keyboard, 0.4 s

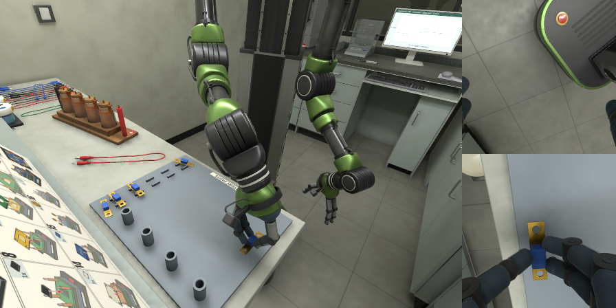R 69 426 315, 1 100 0, -77 1 64, 9, tips 0 -14 145, 12 12 147, -12 12 147. L 376 664 655, -5 99 14, -42 -15 90, 126, tips 0 75 145, 12 -74 147, -12 -74 147. Base. Camera 1337, 3 56 83, 100 -6 0

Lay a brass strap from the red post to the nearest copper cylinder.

R> a63 r19 w65 e10 x9
